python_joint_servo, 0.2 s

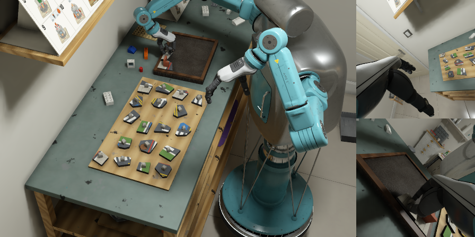R joints 107 55 -123 71 -59 100 26, 423 -434 59, 0 0 -100, -96 28 0, 3, tips 15 34 124, 16 60 125, 6 44 72. L joints 136 61 -63 107 98 -115 48, 388 310 475, 0 0 -100, -100 0 0, 96, tips 15 12 123, 21 -106 124, 4 -106 125. Torso joints 270. Base. Camera 781 1353 1509, -16 -68 -72, -98 21 2
right.servo_j([1.867, 0.958, -2.155, 1.234, -1.032, 1.742, 0.447])
right.gripper.move(0.003)
right.move_thumb(0.015, 0.034, 0.124)
right.move_index(0.016, 0.060, 0.125)
right.move_middle(0.006, 0.044, 0.072)
left.servo_j([2.367, 1.061, -1.107, 1.861, 1.710, -2.010, 0.830])
left.gripper.move(0.096)
left.move_thumb(0.015, 0.012, 0.123)
left.move_index(0.021, -0.106, 0.124)
left.move_middle(0.004, -0.106, 0.125)
torso.move(0.270)
base.move(0.000, 0.000, 0.000)

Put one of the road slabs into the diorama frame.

right.servo_j([1.854, 0.949, -2.154, 1.227, -1.038, 1.734, 0.435])
right.gripper.move(0.001)
right.move_index(0.016, 0.059, 0.125)
